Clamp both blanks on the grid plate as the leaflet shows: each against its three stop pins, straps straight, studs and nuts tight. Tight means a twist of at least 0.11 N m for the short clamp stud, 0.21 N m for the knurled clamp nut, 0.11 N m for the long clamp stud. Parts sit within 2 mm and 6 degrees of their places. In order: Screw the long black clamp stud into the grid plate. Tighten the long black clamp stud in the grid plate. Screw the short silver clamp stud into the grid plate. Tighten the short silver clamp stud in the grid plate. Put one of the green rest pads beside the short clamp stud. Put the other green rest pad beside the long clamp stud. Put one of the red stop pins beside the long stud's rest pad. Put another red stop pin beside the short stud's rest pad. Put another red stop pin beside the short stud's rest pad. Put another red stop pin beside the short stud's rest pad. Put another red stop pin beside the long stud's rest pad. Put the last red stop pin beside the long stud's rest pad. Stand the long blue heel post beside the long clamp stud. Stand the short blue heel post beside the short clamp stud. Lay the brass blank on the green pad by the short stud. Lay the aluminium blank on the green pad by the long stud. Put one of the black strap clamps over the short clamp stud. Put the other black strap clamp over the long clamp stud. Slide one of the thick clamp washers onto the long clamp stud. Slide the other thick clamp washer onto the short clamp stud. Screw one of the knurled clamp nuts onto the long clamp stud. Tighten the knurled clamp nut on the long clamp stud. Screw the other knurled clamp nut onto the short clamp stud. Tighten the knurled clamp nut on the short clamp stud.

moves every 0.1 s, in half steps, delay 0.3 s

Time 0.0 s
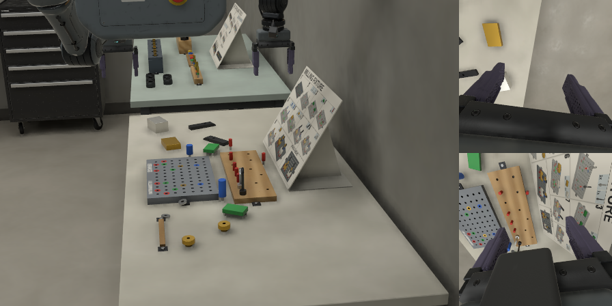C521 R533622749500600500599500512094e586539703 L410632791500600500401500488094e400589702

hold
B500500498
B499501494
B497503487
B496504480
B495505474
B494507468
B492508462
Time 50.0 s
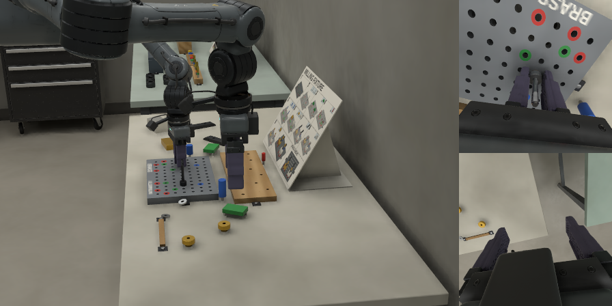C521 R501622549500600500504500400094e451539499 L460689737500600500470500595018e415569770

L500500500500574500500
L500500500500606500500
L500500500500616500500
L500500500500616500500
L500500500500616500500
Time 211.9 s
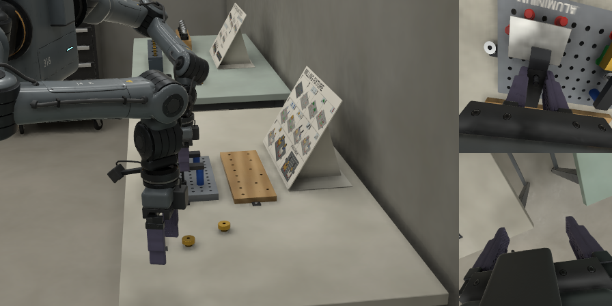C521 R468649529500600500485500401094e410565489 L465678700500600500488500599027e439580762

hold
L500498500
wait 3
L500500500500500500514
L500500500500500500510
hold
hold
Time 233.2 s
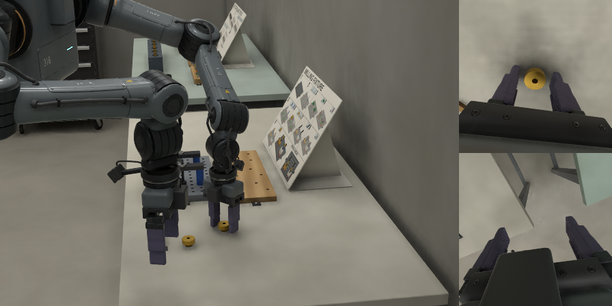C521 R468649529500600500485500401094e410565489 L494694637500600500579500438050e479585697

hold
hold
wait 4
L494476513500486500500
L486452529500470500500
L477452554500444500500
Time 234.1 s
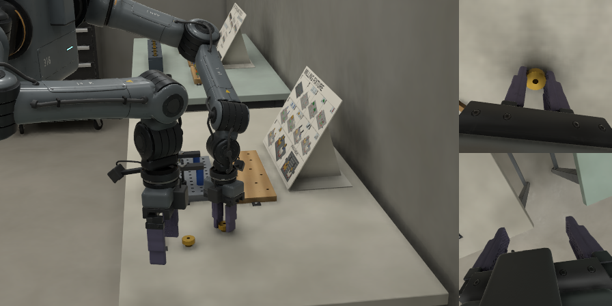C521 R468649529500600500485500401094e410565489 L494694637500600500579500438029e479585697

L466462573500422500500e482494589
L459466581500412500500e476490594
L460466583500410500500
L461468582499410502500
L461468582501410503500
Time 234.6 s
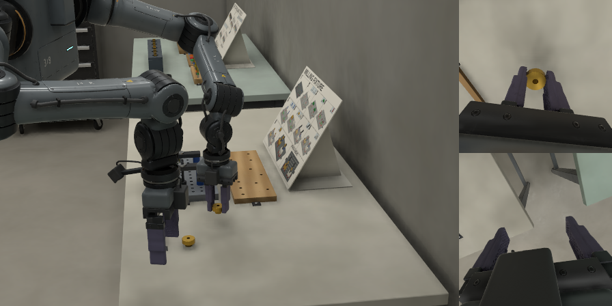C521 R468649529500600500485500401094e410565489 L488684650500600500599499483029e476582718

L461468582502410501500
L461468582500410500500
L461468582499410502500e443472580
L461466582499410502500e439464575
L462466580500410500500
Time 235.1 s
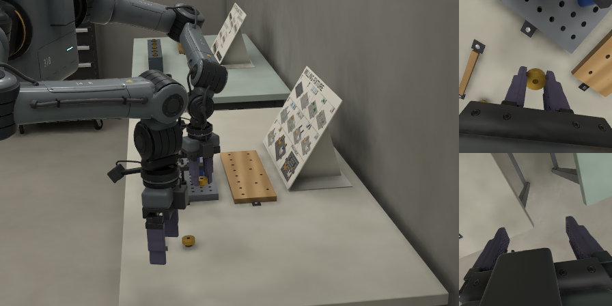C521 R468649529500600500485500401094e410565489 L476673675501600500571500571029e463579743

L463470578500414500500
L468484563499432502500
L479500543499454502500
L491508521502476501500
L498510506
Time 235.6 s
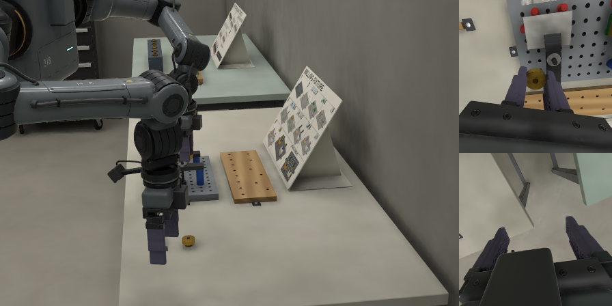C521 R468649529500600500485500401094e410565489 L466666695501600499504501600029e444571762

L500508500
hold
L500500500
hold
hold
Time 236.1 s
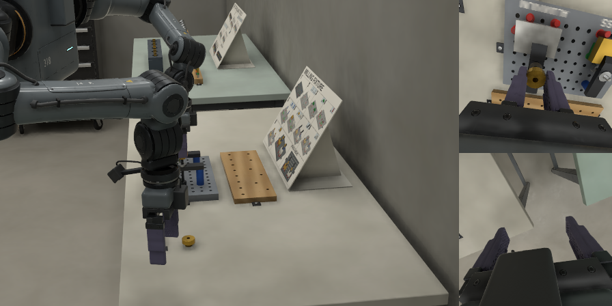C521 R468649529500600500485500401094e410565489 L464667699500600500488500599029e442570763

L500504500
L500506500
L500508500
L500508500
L500508500
L500508500
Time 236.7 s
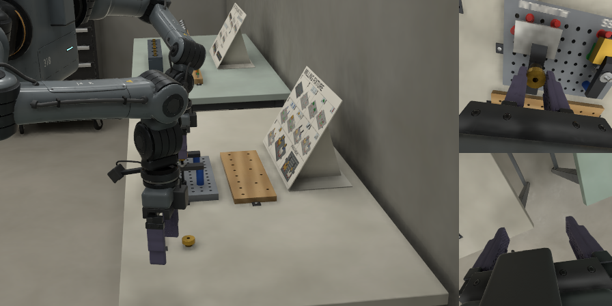C521 R468649529500600500485500401094e410565489 L464669699500600500488500599029e442571763

L500508500
L500506500
L500506500
hold
hold
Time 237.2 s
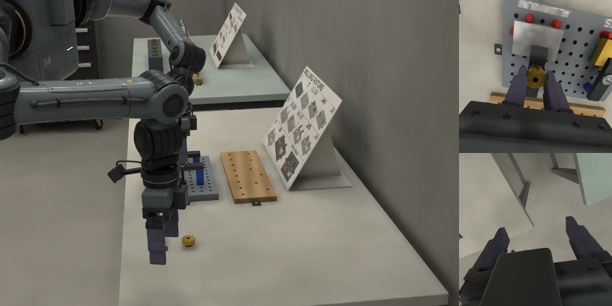C521 R468649529500600500485500401094e410565489 L464670699500600500488500599029e442572763

L500506500500548500500
L500506500500596500500
L500506500500612500500e503498499
L500506500500614500500
L500506500500614500500
L500506500500614500500e506492499
L500506500500616500500
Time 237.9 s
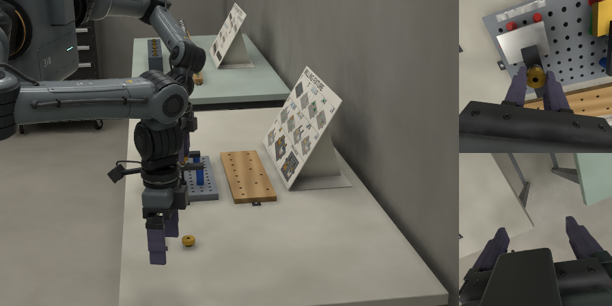C521 R468649529500600500485500401094e410566489 L464670699500600500562500578029e442571763

L500506500500616500500
L500506500500616500500
L500506500500614500500
L501506498500614500500
L501504498498614499500
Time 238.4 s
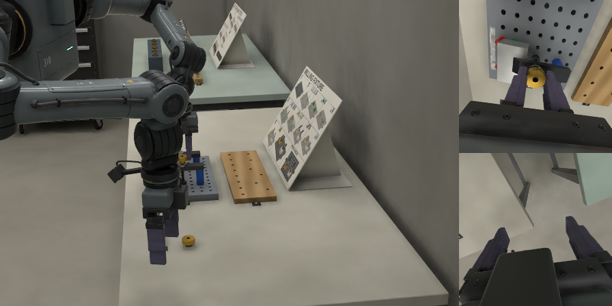C521 R468649529500600500485500401094e410565489 L464670699500600500600500491029e443570763

L500504500498616499500e503492499
L501504498501616498500
L501504498501616498500
L500504500498614499500
L500504500498614499500
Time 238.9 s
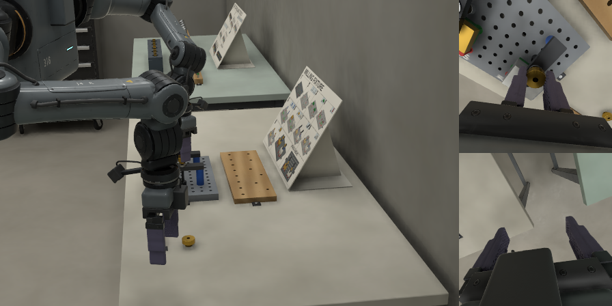C521 R468649529500600500485500401094e410566489 L464670699500600500528500404029e444569762

L501504498500614500500
L501504498500616500500e506496499
L500504500498616499500
L500504500498614499500
L500504500500614500500e506494499
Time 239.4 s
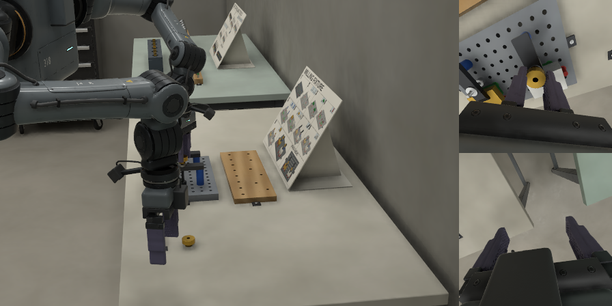C521 R468649529500600500485500401094e410565489 L464671699500600500436500423029e444569762

L500504500500616500500
L500502500500616500500
L500502500498614499500
L500502500498606499500
L500502500500566500500
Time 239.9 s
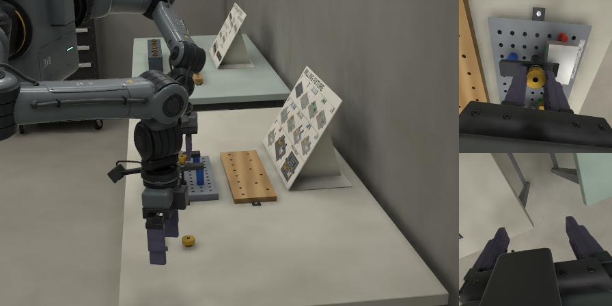C521 R468649529500600500485500401094e410566489 L464671699500600500405500532029e445568762

L500502500500524500500
hold
hold
L500502500500500500514
L500502500500500500513
